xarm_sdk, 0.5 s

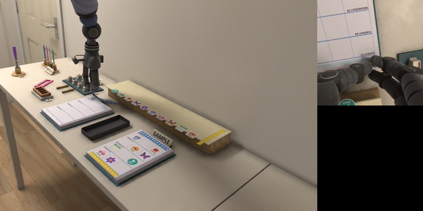R 802 81 12, -2 6 -100, 6 100 6, 0, tips 0 -7 174, 15 9 176, -15 7 176. Camera 380 -1062 530, 51 74 -44, 84 -55 5
arm.set_servo_cartesian([802.5, 81.0, 11.6, 176.7, -1.4, 176.8])
arm.set_gripper_position(0)
arm.move_thumb(0.0, -7.5, 174.1)
arm.move_index(15.2, 9.0, 176.1)
arm.move_middle(-15.2, 7.0, 176.5)

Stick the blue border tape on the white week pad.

arm.set_servo_cartesian([810.2, 75.3, 35.0, 178.9, -0.9, 173.8])
arm.set_gripper_position(2)
arm.move_thumb(0.0, -8.4, 174.7)
arm.move_index(15.2, 8.5, 177.0)
arm.move_middle(-15.2, 7.1, 177.4)
